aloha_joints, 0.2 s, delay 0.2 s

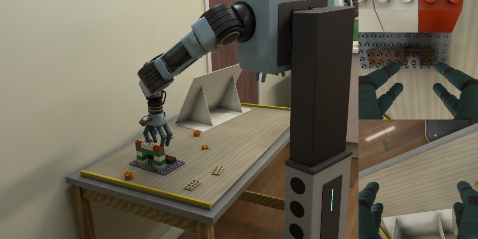R joints 71 83 -84 131 79 -81 -41, 352 -298 1048, 0 0 -100, 0 100 0, 112, tips 19 -66 131, 19 66 131, -19 66 131, -19 -66 131. L joints 49 32 -75 66 -120 69 49, 506 215 841, 0 1 -100, 97 23 1, 51, tips 19 33 131, 19 -34 131, -19 -32 131, -19 32 131. Torso joints 851. Base. Camera -807 1046 1465, 77 -55 -32, -60 -80 -7
[0.855, 0.552, -1.314, 1.160, -2.092, 1.211, 0.860, 0.46, 0.019, 0.033, 0.131, 0.019, -0.034, 0.131, -0.019, -0.032, 0.131, -0.019, 0.032, 0.131, 1.230, 1.441, -1.469, 2.279, 1.382, -1.422, -0.720, 1.00, 0.019, -0.066, 0.131, 0.019, 0.066, 0.131, -0.019, 0.066, 0.131, -0.019, -0.066, 0.131, 0.851, 0.000, 0.000, 0.000]

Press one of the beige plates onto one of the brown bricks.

[0.880, 0.758, -1.295, 1.543, -2.062, 1.347, 0.906, 0.44, 0.019, 0.033, 0.131, 0.019, -0.032, 0.131, -0.019, -0.032, 0.131, -0.019, 0.032, 0.131, 1.229, 1.440, -1.470, 2.278, 1.381, -1.421, -0.720, 1.00, 0.019, -0.066, 0.131, 0.019, 0.066, 0.131, -0.019, 0.066, 0.131, -0.019, -0.066, 0.131, 0.851, 0.000, 0.000, 0.000]
